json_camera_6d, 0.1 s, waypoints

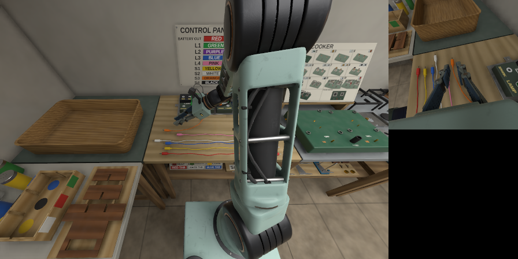R -83 -47 663, -75 36 55, 1 -83 56, 21. Base. Camera 564, 0 -65 -76
{"arm": {"position": [-0.083, -0.047, 0.663], "rotation": [-0.662, -0.425, -0.617, 0.010, -0.829, 0.559], "gripper": 0.021}, "base": [0.000, 0.000, 0.000]}

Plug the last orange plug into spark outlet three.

{"arm": {"position": [-0.093, -0.020, 0.690], "rotation": [-0.573, -0.580, -0.579, 0.122, -0.759, 0.639], "gripper": 0.021}, "base": [0.000, 0.000, 0.000]}
